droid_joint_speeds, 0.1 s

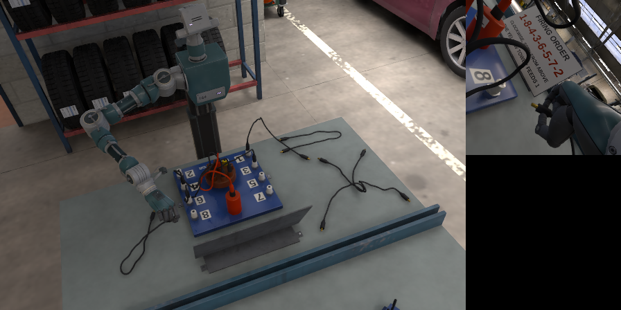R joints 56 76 -71 100 73 -21 -7, 593 -321 68, 39 -2 -92, 79 53 32, 3, tips 18 34 106, 18 60 108, 7 45 63, -11 42 56, -22 42 51. Torso joints 721. Base. Camera 1608 -323 1283, -71 19 -68, 34 94 -9

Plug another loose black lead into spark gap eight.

[-0.21, 0.09, 0.03, 0.09, -0.53, 0.57, -0.12, 1.00, 0.000, 0.000, 0.000, 0.000, 0.000, 0.000, 0.000, 0.000, 0.000, 0.000, 0.000, 0.000, 0.000, 0.000, 0.000, 0.000, 0.000, 0.000, 0.00]
